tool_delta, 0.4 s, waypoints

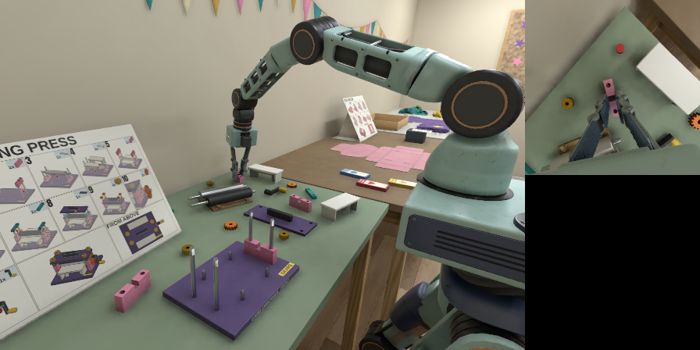R -78 365 1060, -8 99 15, 91 1 42, 15. Base. Camera 1203, 1 33 95, 100 -3 0

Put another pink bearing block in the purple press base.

R496493457500500498485 B500500500
